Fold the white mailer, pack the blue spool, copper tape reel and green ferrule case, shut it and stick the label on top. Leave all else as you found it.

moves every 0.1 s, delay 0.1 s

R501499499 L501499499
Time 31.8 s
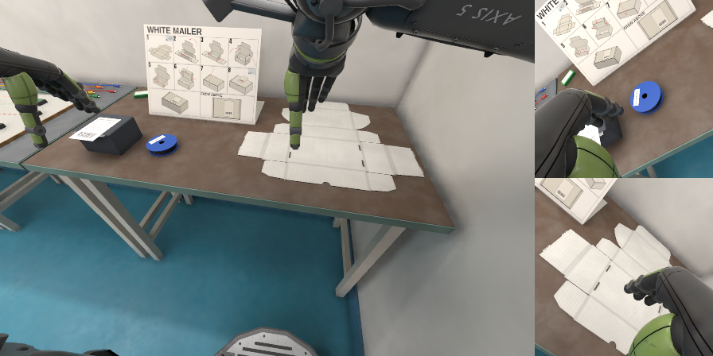C545 R512545331500600500514500599096t515488623i521606624m504606625r487607622l472604602e582510288 L407547335499600501487500401096t515512623i521394624m504394625r487393622l472396602e369527250 E507545

R501497499 L501497499
R501493499e499494500 L501493499e500494500
R501487499e499487501 L501486500e500488500
R501481500e499481501 L501480500e499483500
R501477500e499478500 L501477499e500479500
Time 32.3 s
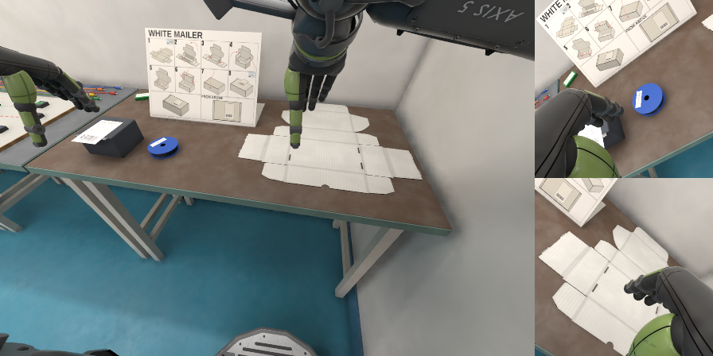C545 R512545331501600500514500599096t515488623i521606624m504606625r487607622l472604602e582511288 L407546335499600500487500401096t515512623i521394624m504394625r487393622l472396602e369528250 E507545

R501473499e498476499 L501472499e501475499
R501475499e499478500 L501474499e501476500
R501477499e499478500 L501476499e500479500
R501478499e499479500 L501478499e500480500
R501479499e499480500 L501479499e500481500
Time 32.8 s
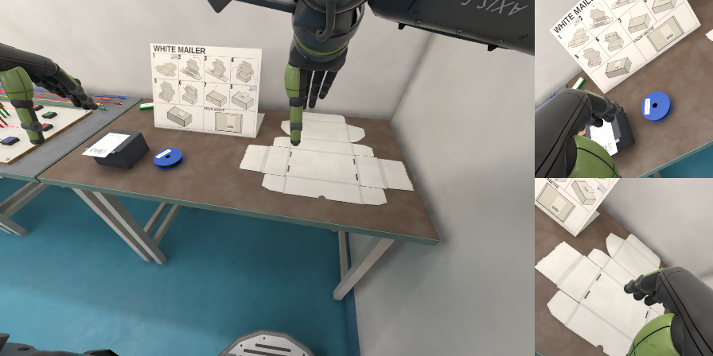C545 R512543331500600500514500599096t515488623i521606624m504606625r487607622l472604602e582510288 L407545335499600500487500401096t515512623i521394624m504394625r487393622l472396602e370527249 E507545

R501481499e500481501 L501481499e499483500
R501479499e499479500 L501478499e499481501
R501478499e499479500 L501477499e500480500
R501480499e500480500 L501480499e500481500
R501480498e499480501 L501480499e500481500
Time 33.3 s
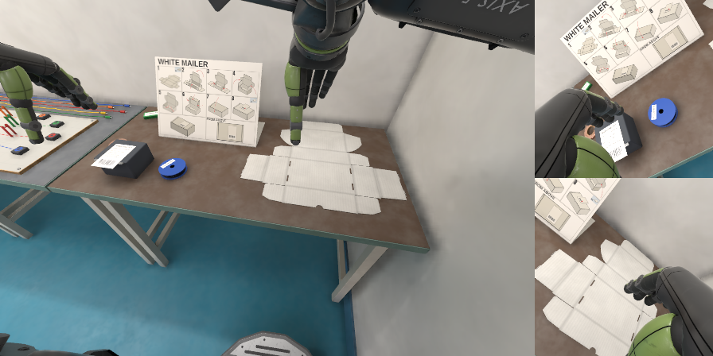C545 R512543331500600500514500599096t515488623i521606624m504606625r487607622l472604602e582509287 L407545335499600500487500401096t515512623i521394624m504394625r487393622l472396602e370526249 E507545

R501479498e500480501 L502478499e500481500
R501479499e500480500 L502478499e499481501
R501480499e500480500 L501480498e499482500
R501480499e500480501 L501481498e499482500
R501484498e500481502 L501483499e498485501
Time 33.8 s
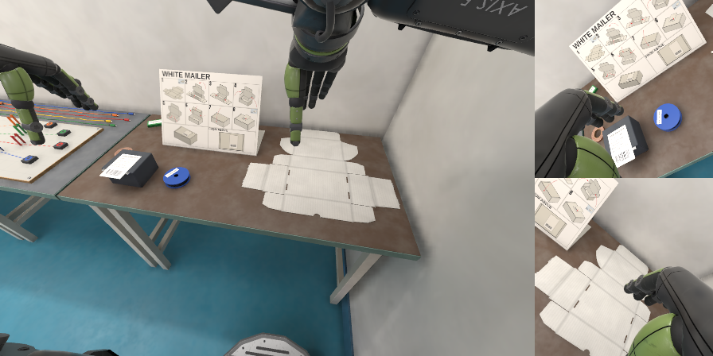C545 R512544331500600500514500599096t515488623i521606624m504606625r487607622l472604602e582510287 L407546335499600500487500401096t515512623i521394624m504394625r487393622l472396602e370527249 E507545

R501490498e500488501 L501489499e498491501
hold
hold
hold
hold
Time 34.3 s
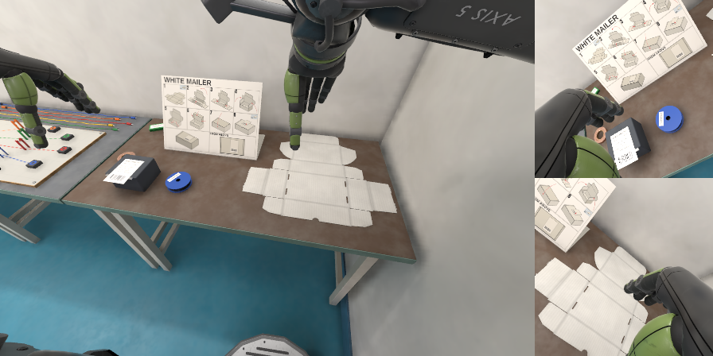C545 R512545330501600500514500599096t515488623i521606624m504606625r487607622l472604602e582510288 L407547335500600500487500401096t515512623i521394624m504394625r487393622l472396602e369527249 E507545

hold
B501502499
B503510497
B508522493
B512534489
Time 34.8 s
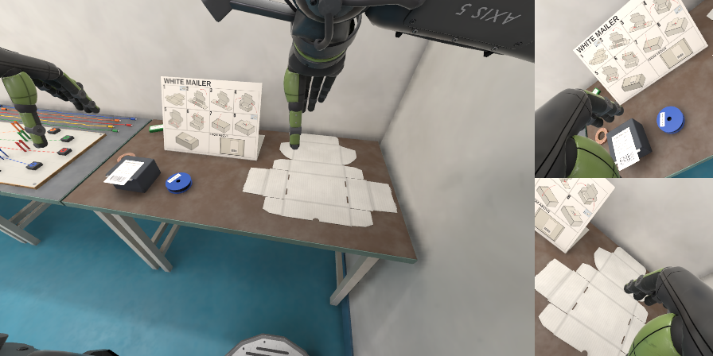C545 R511545331500600500514500599096t515488623i521606624m504606625r487607622l472604602e581510288 L406546335499600501487501401096t515512623i521394624m504394625r487393622l472396602e368527249 E507545

B515541487
B515542487
B514537489
B510527492
B505513496
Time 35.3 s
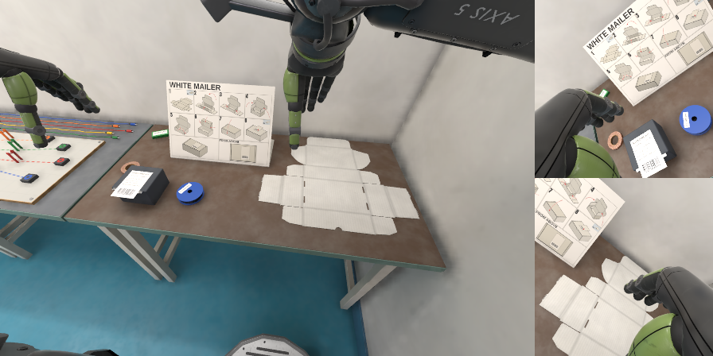C545 R512545330501600499514501599096t515488623i521606624m504606625r487607622l472604602e585510286 L407548335500600500487500401096t515512623i521394624m504394625r487393622l472396602e373527247 E507545

hold
hold
hold
hold
hold
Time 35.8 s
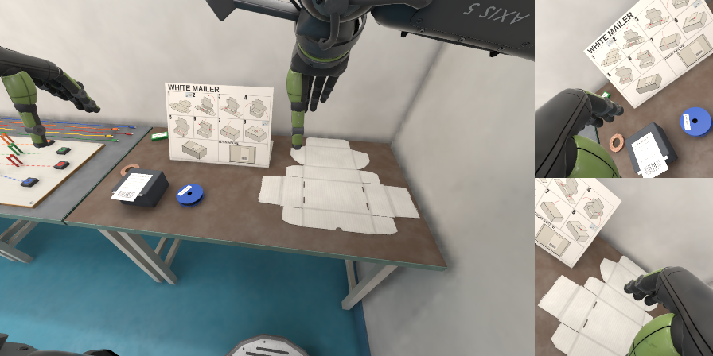C545 R512545330500600500514500599096t515488623i521606624m504606625r487607622l472604602e581510288 L407546335499600501487501401096t515512623i521394624m504394625r487393622l472396602e368527250 E507545

hold
hold
hold
hold
hold
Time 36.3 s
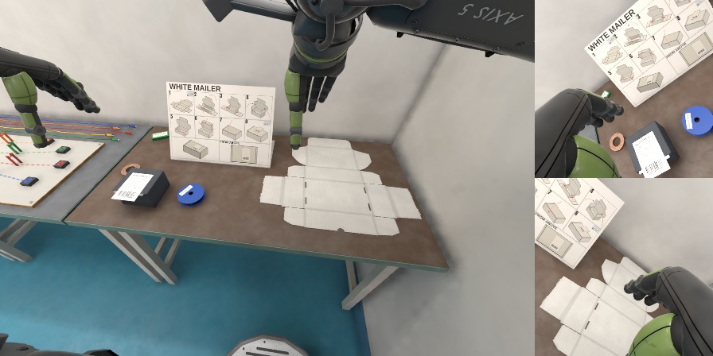C545 R512545330501600500514500599096t515488623i521606624m504606625r487607622l472604602e582510288 L407547335499600500487500401096t515512623i521394624m504394625r487393622l472396602e369527249 E507545

E488497
L499500500 E462492
E433485
E413481
E415481
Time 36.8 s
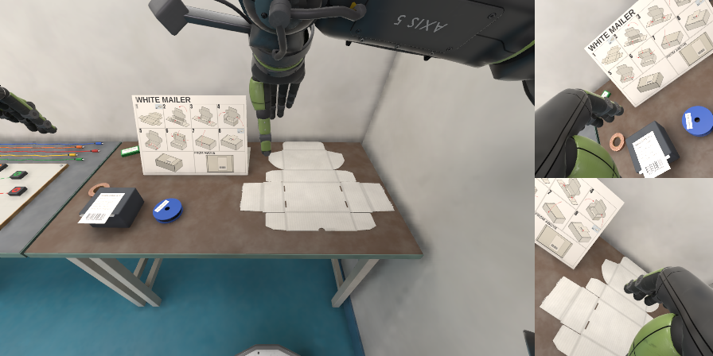C543 R494546331501600500497500600096t515488623i521606624m504606625r487607622l472604602e571511301 L390548317500600500505500400096t515512623i521394624m504394625r487393622l472396602e368528226 E497543

E438486
R501499499
hold
hold
hold
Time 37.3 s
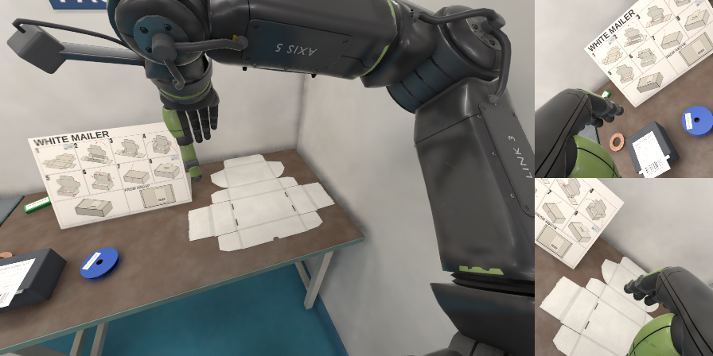C539 R467547326501600500471500596096t515488623i521606624m504606625r487607622l472604602e549512317 L370549285499600500531500405096t515512623i521394624m504394625r487393622l472396602e373529192 E482540

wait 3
Lm500503500
Li498500500m500520498r500513502l500503502
Li496500500m500547483r501546492l502524507
Li495500500m502556459r502561468l506556494
Lm502540454r502550450l507561465
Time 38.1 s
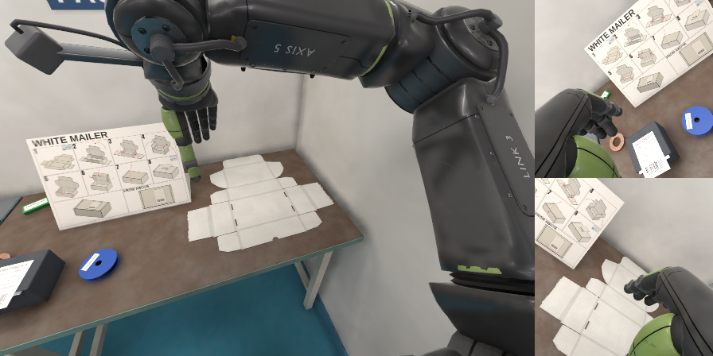C539 R467547326501600500470500595096t515488623i521606624m504606625r487607622l472604602e549512317 L370549285499600500531500405080t515512623i517394624m504441608r488438613l474423609e373529191 E482540

Li498500500m502516467r501521456l504539454
Lr501504475l502510464
Lm500500496l500499488
Lr501500496l501500497
Rm500497500 Lm500500499l501500498
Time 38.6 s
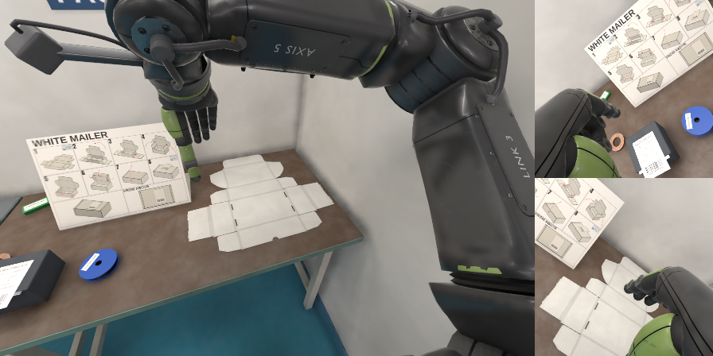C539 R467547326501600500470500595096t515488623i521606624m504606625r487607622l472604602e549512317 L370549285499600500531500405072t515512623i516395624m506456575r490460567l479462563e373529191 E482540

Ri498500500m500480498r500487501l500497502 Ll500499497
Ri496500500m500453483r500460494l502476507
Ri495500500m502444459r502439468l506444494
Rm502460454r503449451l507439465
Ri498500500m502484467r502475452l504461454
Rr501495474l502490464
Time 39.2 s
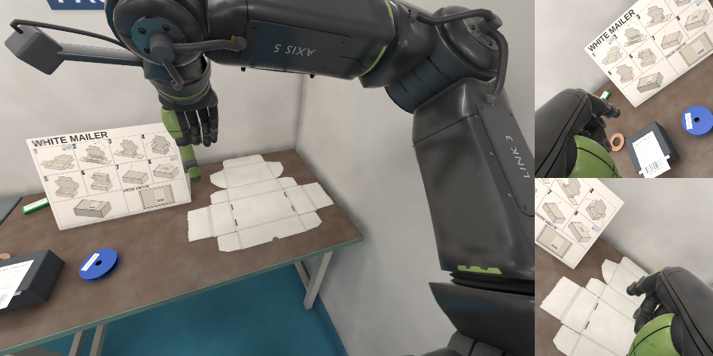C539 R467547326501600500470500595073t515488623i516605624m506547589r489545593l477549597e549512317 L370549285499600500531500405072t515512623i516395624m506456574r490460566l478461560e373529191 E482540

Rm500500496l500501488
Rr500500498l501500497
Rm500500499r500500499l501500498
R502501501l500501497
R502503503499500500500
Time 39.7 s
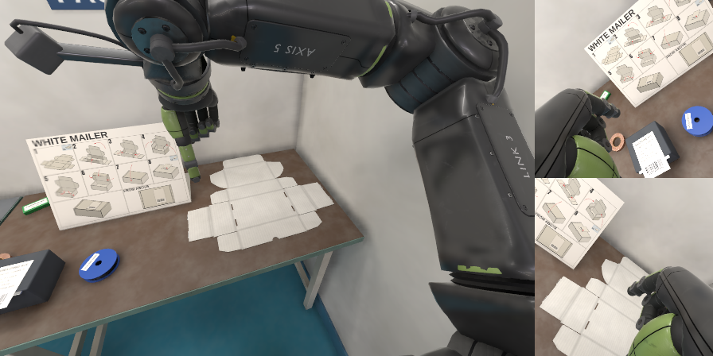C539 R467547326501600500470500595072t515488623i516605624m506544575r490540567l479538561e549512317 L370549285499600500531500405072t515512623i516395624m506456574r490460566l478461560e373529191 E482540

R501506505498501500500
R501508507497502500500
R501511509496502500500e498513507
R501514510496501500500e498517509
R501517511495501500500e498517509
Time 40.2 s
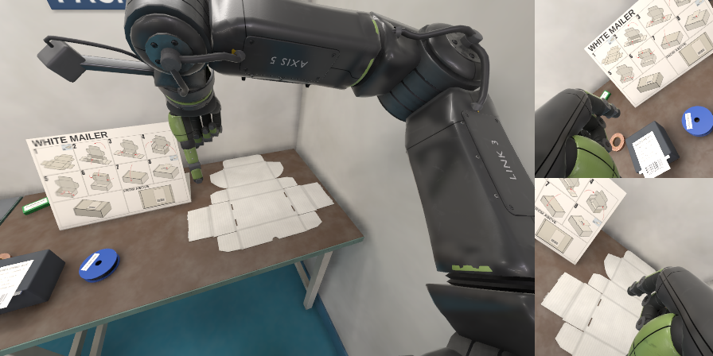C539 R467553330501600494472506596072t515488623i516605624m506544574r490540566l478539560e548517320 L370549285499600500531500405072t515512623i516395624m506456574r490460566l478461560e373529191 E482540

R500520511494501501500e498518509
R498523510492501501500e498523510
R495526507491500502500
R490528503490499504500
R485529497487497507500
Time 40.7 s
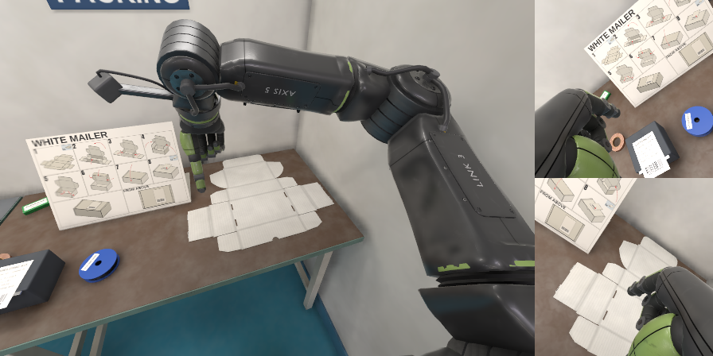C539 R464567334498598478473520594072t515488623i516605624m506544574r490540566l478539560e548529325 L370549285499600500531500405072t515512623i516395624m506456574r490460566l478461560e373529191 E482540

R478528489484495511500
R471523481482493516500
R465515472480492520500
R462504466478492524500
R461492463477493527500e493534502
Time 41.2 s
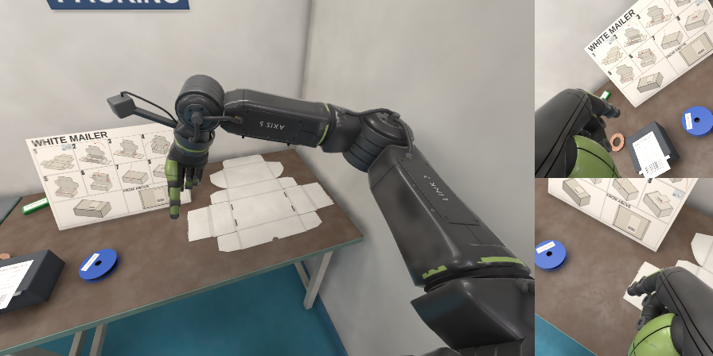C539 R448577324478583449454538581072t515488623i516605624m506544574r490540566l478539560e546544328 L370549285499600500531500405072t515512623i516395624m506456574r490460566l478461560e373529191 E482540

R463480464476495529500e494533500
R467470467475497530500e494533499
R471460472473499531500e494533497
R477454481472501531500e494533496
R483447492470504532500e494534494
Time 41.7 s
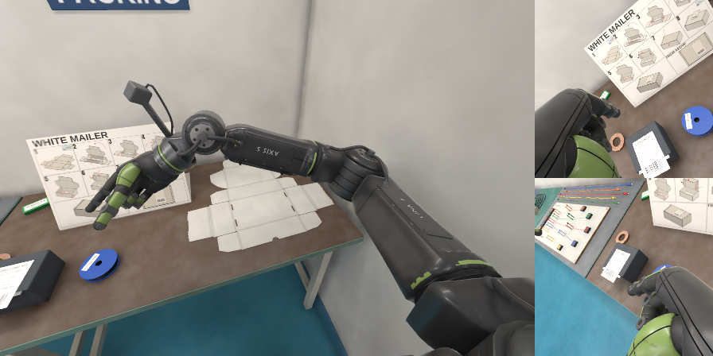C539 R427562306449530419428537559072t515488623i516605624m506544574r490540566l478539560e543562328 L370549285499600500531500405072t515512623i516395624m506456574r490460566l478461560e373530191 E482540

R491446504469507532500e495536492
R499447518467510531500e495536490
R506452533466512530500e495537488
R514459546464515529500e495537486
R521470558463518527500e496536484
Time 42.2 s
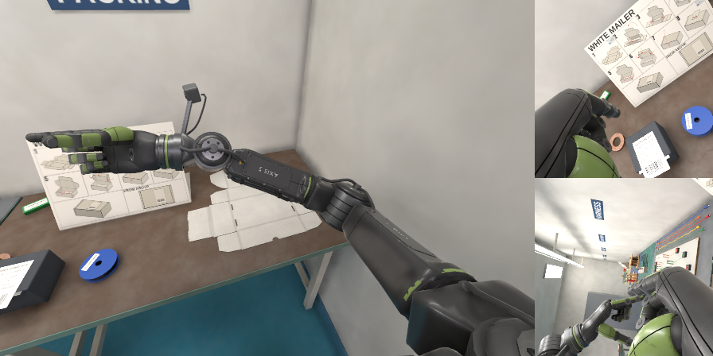C539 R424532316441452435420524555072t515488623i516605624m506544574r490540566l478539560e540580324 L370549285499600500531500405072t515512623i516395624m506456574r490460566l478461560e373529191 E482540

R527483565463520524500
R532497567464521522500
R535507564466522519500e492529481
R534515557468523516500
R532519547472524512500
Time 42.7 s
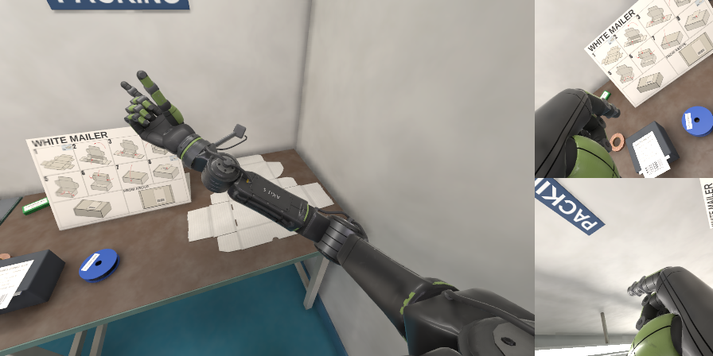C539 R440527353459409504433533567072t515488623i516605624m506544574r490540566l478539560e538598315 L370549285499600500531500405072t515512623i516395624m506456574r490460566l478461560e373530191 E482540

R529518535476524509500
R525514525479523507500
R522510518480522505500e480499495
R521509515480521503500e482492501
R522515519477519502500e484488505
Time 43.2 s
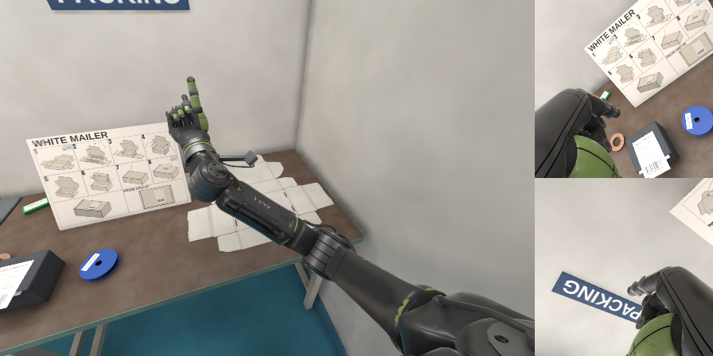C539 R456538373487419557460557572072t515488623i516605624m506544574r490540566l478539560e530601310 L370549285499600500531500405072t515512623i516395624m506456574r490460566l478461560e373530191 E482540

R528531532469517503500e490486508
R534549544463514507500e499485510
R537560545461511510500e506488510
R538563539462510512500e510491509
R537560530465509513500e513492509
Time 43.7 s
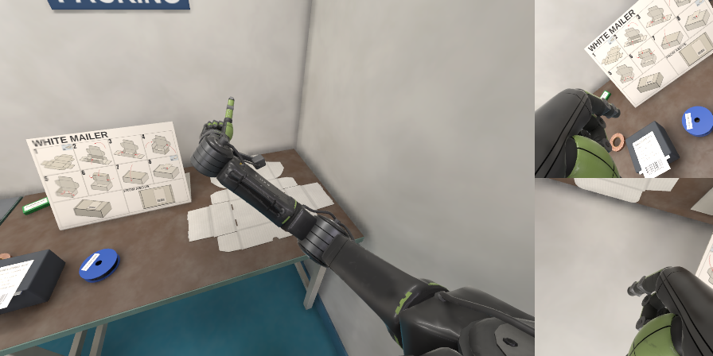C539 R473563393512465593466586537072t515488623i516606624m506544574r490540566l478539560e529596314 L370549285499600500531500405072t515512623i516395624m506456574r490460566l478461560e373529191 E482540

R535556521467509514500e514493508
R535552513468509515500e514494507
R532546507470509516500e514494506
R529540501471509516500e514494506
R526535497472509516500e513494505
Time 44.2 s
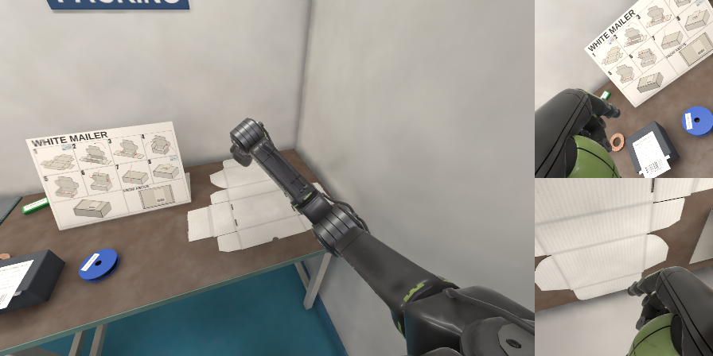C539 R492594402530528591443582493072t515488623i516606624m506544574r490540566l478539560e537593318 L370549285499600500531500405072t515512623i516395624m506456574r490460566l478461560e373530191 E482540

R523529493474509515500e513494505
R520523490476509515500e512494504
R518518489478508514500e512495503
R515513488479507514500e511495503
R513509488481507513500e510495504
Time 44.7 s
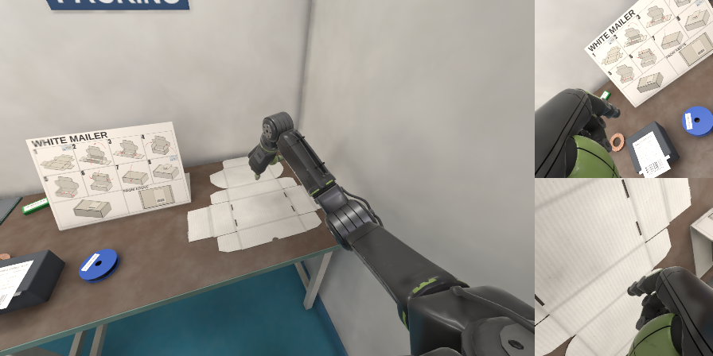C539 R503611395527576560419551472072t515488623i516606624m506544574r490540566l478539560e546590320 L370549285499600500531500405072t515512623i516395624m506456574r490460566l478461560e373530191 E482540

R511505489483506512500e509495503
R510502489484505511500e508496502
R509500490486505511500e507496503
R508498490487504510500e507496502
R506497491489503508500e505496501
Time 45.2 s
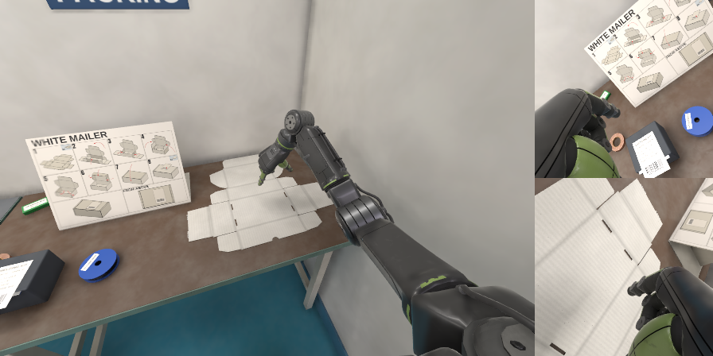C539 R507613389515592535408526470072t515488623i516606624m506544574r490540566l478539560e550589321 L370549285499600500531500405072t515512623i516395624m506456574r490460566l478461560e373530191 E482540

R506497493491503507500e504497501
R505497495493503506500e504498501
R504497495494502505500e503498501
R504497496495501504500e502498501
R503497497
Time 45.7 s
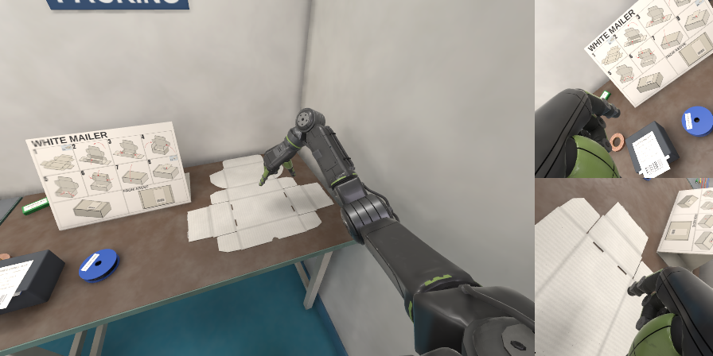C539 R509612385504598520405510472072t515488623i516606624m506544574r490540566l478539560e553587321 L370549285499600500531500405072t515512623i516395624m506456574r490460566l478461560e373530191 E482540

R502499498499500501500
R501499499
hold
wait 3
R502498499
hold
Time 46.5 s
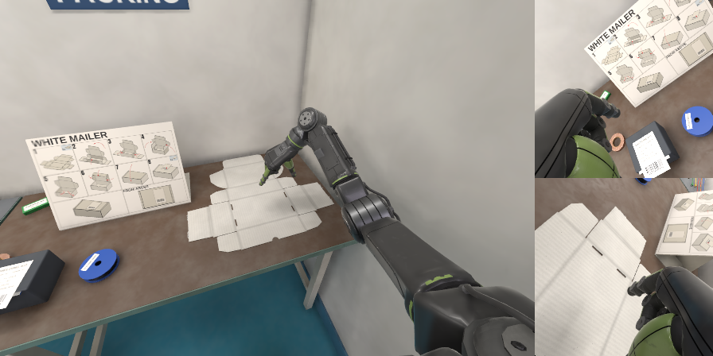C539 R509612385503598519405509471072t515488623i516606624m506544574r490540566l478539560e553587321 L370549285499600500531500405072t515512623i516395624m506456574r490460566l478461560e373530191 E482540

hold
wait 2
L500501500
L498505501501499499500
L495511503502498498500
L493516504502498498500
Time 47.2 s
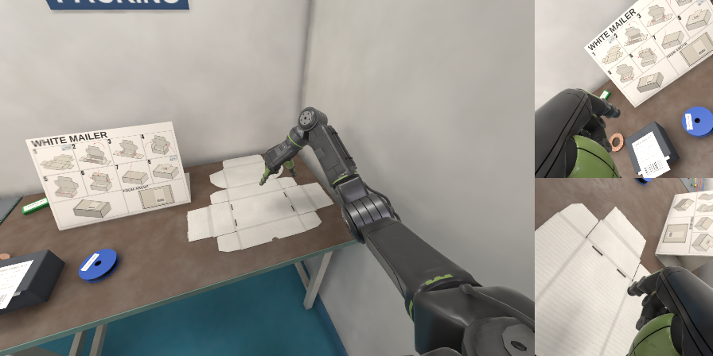C539 R509612385503598519405509471072t515488623i516606624m506544574r490540566l478539560e553587321 L369551285500600501532501405072t515512623i516395624m506456574r490460566l478461560e372531191 E482540

L491522506502498497500
L491527509503498496500
L493533513503498496500
L495538516503498496500
L499543519503499496500
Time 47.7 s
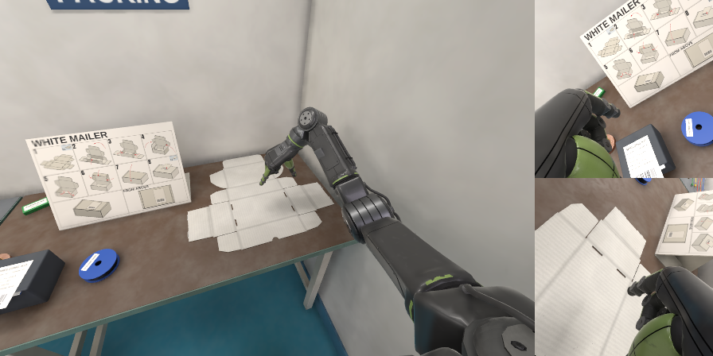C539 R509612385503598519405509471072t515488623i516606624m506544574r490540566l478539560e553587321 L364566291507600506535503407072t515512623i516394624m506456574r490460566l478461560e369545194 E482540

L504546523503500496500
L509549526503500496500
L514551529
L519553531501500499500
L527552534501501500500
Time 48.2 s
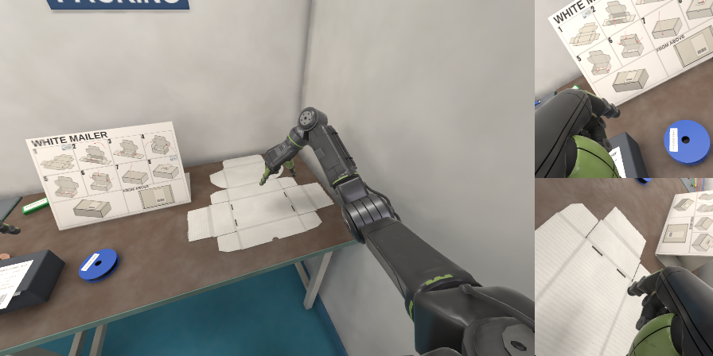C539 R509612385503598519405509471072t515488623i516606624m506544574r490540566l478539560e553587321 L368593306514599509536504407072t515512623i516394624m506456574r490460566l478461560e367567204 E482540

L535550537502503501500
L543545539503504502500
L552539540503505503500
L560532540504506503500
L566525540506508504500
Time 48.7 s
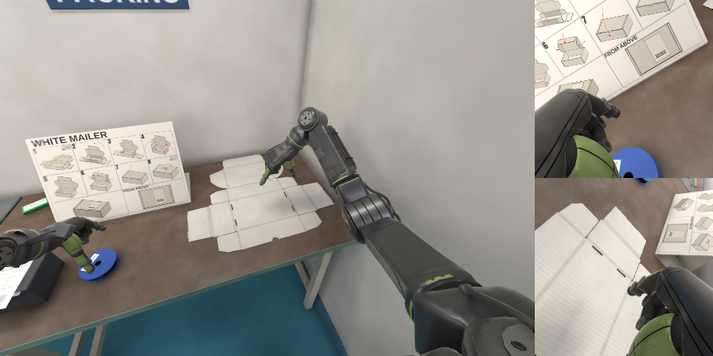C540 R509612385503598519405509471072t515488623i516606624m506544574r490540566l478539560e553587321 L390619327513598512529508405072t515512623i516394624m506456574r490460566l478461560e375592223 E482540

L570517538507509505500e529527540
L572509534508509505500e531521539
L574502530509509505500e533519537
L574496526510509504500e534516535
L570491521510509504500e532511531
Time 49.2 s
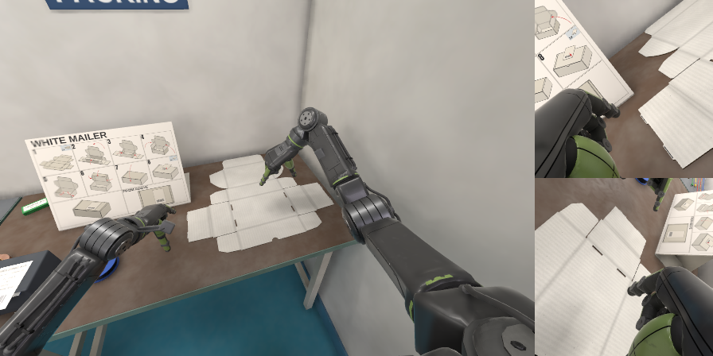C540 R509612385503598519405509471072t515488623i516606624m506544574r490540566l478539560e553587321 L428626347507597524511523403072t515512623i516394624m506456574r490460566l478461560e391606244 E482540

L566487517511509504500e531507528
L561485512510508504500e529506524
R500499498 L554484508509507503500e526504521
L546484505509506502500e522502517
L538486503508505501500e518500513
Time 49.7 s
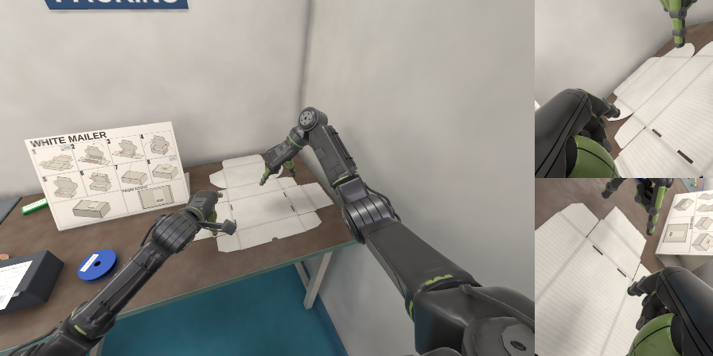C540 R509612384503598519405508471072t515488623i516606624m506544574r490540566l478539560e553587321 L461619355505592540494540408072t515512623i516394624m506456574r490460566l478461560e407610259 E482540

L529488501506504501500
L519491499504503501500
L510496498
L502498499
hold
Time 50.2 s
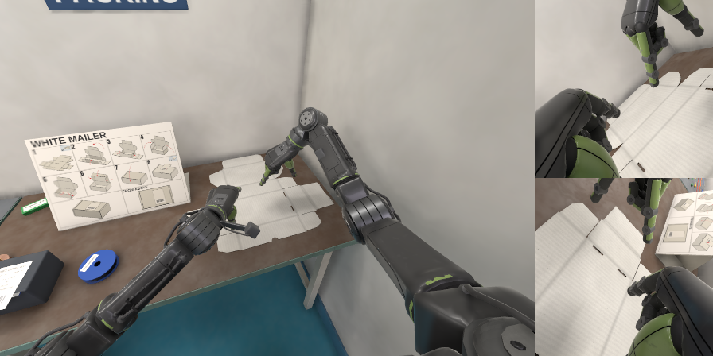C540 R509612384503598519405508471072t515488623i516606624m506544574r490540566l478539560e553588321 L473615356506588546489547412072t515512623i516394624m506456574r490460566l478461560e414610263 E482540

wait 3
L499498498
L499498497
hold
hold
R499513498 L507509494496498500500t500498501i500502501
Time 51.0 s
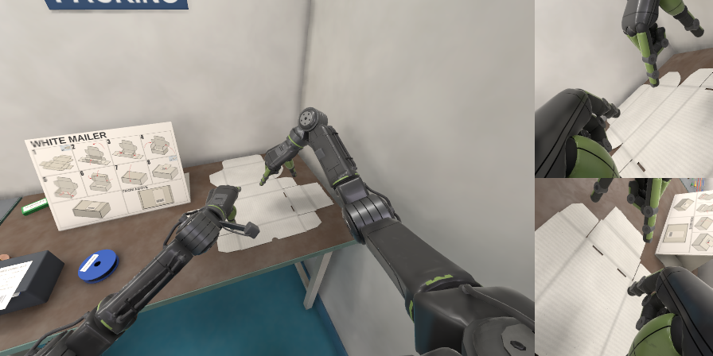C540 R509612384503598519405508471072t515488623i516606624m506544574r490540566l478539560e553588321 L473615356506588546489547412072t515512623i516394624m506456574r490460566l478461560e414610263 E482540

R498527498 L515521489491495500500t500488501i500511501
R499535498 L521528487489494500500
R499534499 L523530486488493501500t500487501i500513498
R499529498 L523531485487493501500i499513489e527506504
R499521498 L520528486488493501500t500496498i500515483e524504504
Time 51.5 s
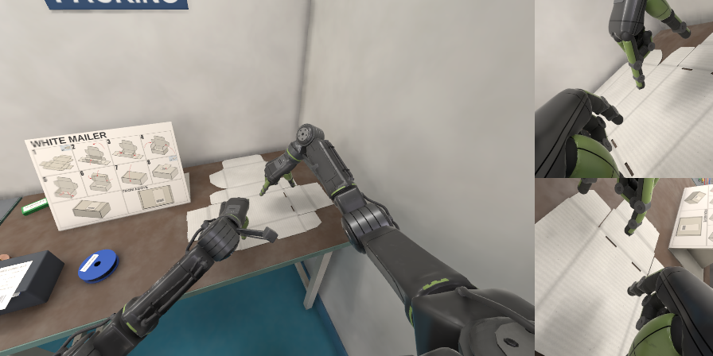C540 R508626384503598519405509471072t515488623i516606624m506544574r490540566l478539560e553593318 L481627350502595533497533406053t515499626i516407625m506456574r490460566l478461560e424614263 E482540

R499511498 L516523488491494500500t500494493i501511485
L512517491493496500500t500490485i501509492
L506508495496498500500t501490483i501503498
Lt500490488i500503500
L499499499t499499501i500503500
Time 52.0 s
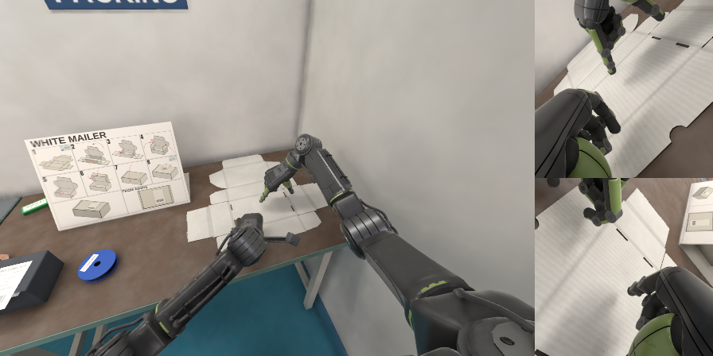C540 R508632384503598519405509471072t515488623i516606624m506544574r490540566l478539560e552595317 L489638345499598517505517402030t516486612i516426607m506456574r490460566l478461560e434616264 E482540

Lt500493501i502511497m500500498r500500498l501500498
R500499499 Lt500497498i500502500m501500500r499500500l501500500
Lt501488493i501507497m500500498r500500498l500500499
Lt500502497i499494502m500500501r500500501l500500501
R500503499 Lt500501499
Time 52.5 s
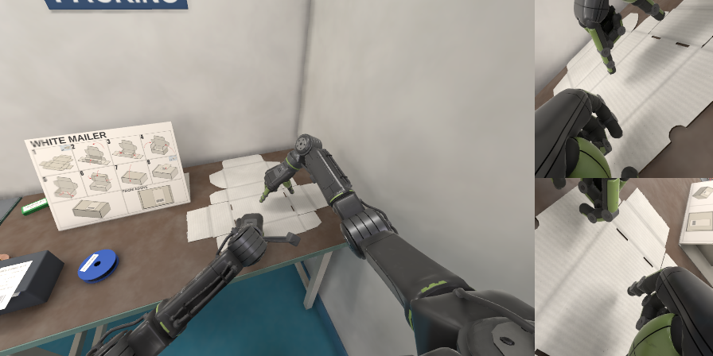C540 R508632384503598519405509471072t515488623i516606624m506544574r490540566l478539560e553595317 L489638345499598517505517402016t516476606i518434606m506456573r490460565l479461559e434616264 E482540

R500513500 Lt500504501
R499520500
R499521500
R500518500
R500512499
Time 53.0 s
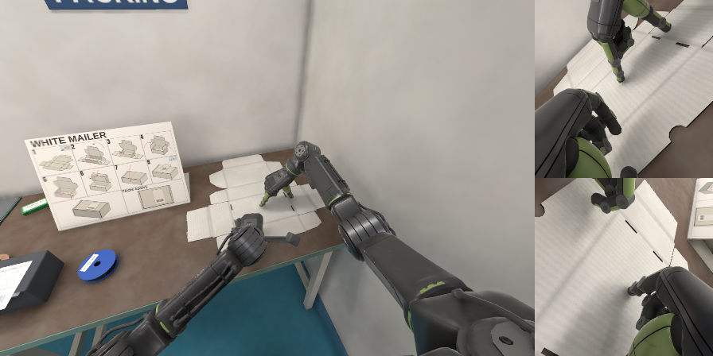C540 R508639385503598519405508471072t515488623i515606624m506544574r490540566l478539560e551596316 L489638345499598517505517402022t516479606i517427608m506456574r490460566l479461560e434616264 E482540

R499514498500501498500
R498515499
R498516499i501497501
R498517499
R498518499i501496502
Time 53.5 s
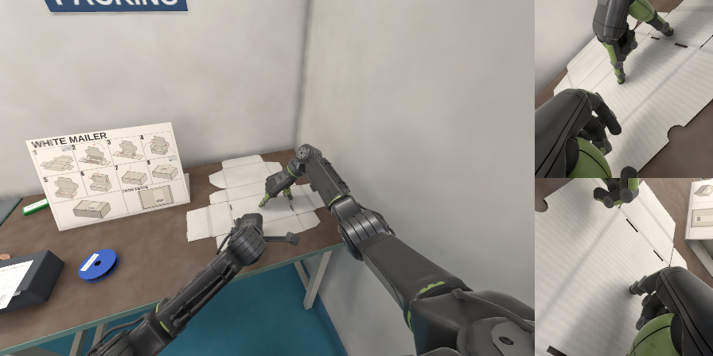C539 R508641386499598519404504471073t515488623i514608623m506544574r490540566l478539560e551596318 L488638346499598518505518402022t516479606i517427608m506456574r490460566l479461560e433616266 E482540

Ri502495502
Ri502494502
Ri502494503
Ri502493503
R498518498
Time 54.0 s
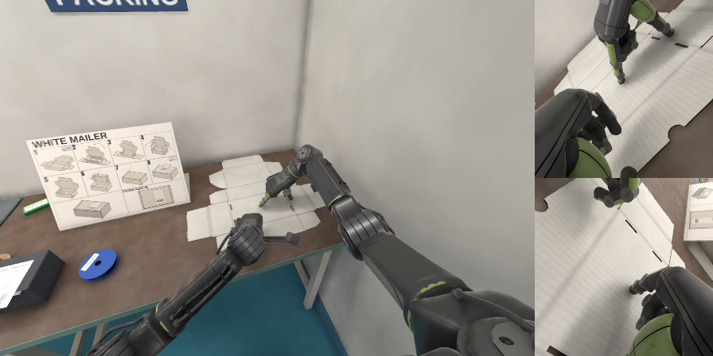C539 R508641387497598519404503471075t515486623i514609622m506544574r490540566l478539560e550596318 L488638346499598518505518402022t516479606i517427608m506456574r490460566l479461560e433616266 E482540

R499519498t500502501i503490504
R499519498 L499504500
Rt500503501i504490504 L497510500
R499520498t500504501i504489504 L495514500
L495515500500499500500
